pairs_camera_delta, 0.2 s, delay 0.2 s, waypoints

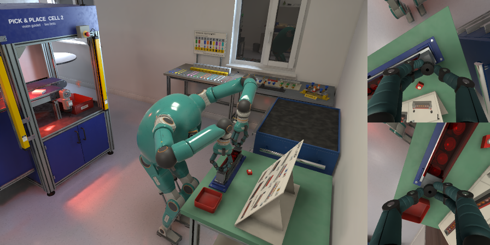R 185 223 1232, 0 89 46, 100 1 -2, 17, tips 0 -17 144, 12 17 147, -12 18 146. L 320 121 1436, -1 89 46, 87 -22 44, 17, tips 0 17 145, 12 -17 146, -12 -17 146. Base. Camera 874, 1 -89 -46

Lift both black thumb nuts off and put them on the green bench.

R: position x=+0 y=-1 z=-2 rotation rx=+0.2 ry=-15.1 rz=-7.9 grip=-14 thumb thumb_x=+0 thumb_y=+15 thumb_z=-6 index index_x=+0 index_y=-13 index_z=-5 middle middle_x=+0 middle_y=-12 middle_z=-4 | L: position x=+0 y=-2 z=+0 rotation rx=+0.2 ry=-15.1 rz=-7.9 grip=-15 thumb thumb_x=+0 thumb_y=-17 thumb_z=-7 index index_x=+0 index_y=+13 index_z=-4 middle middle_x=+0 middle_y=+13 middle_z=-4 | base forward=+0 left=+0 turn_left=+0.0
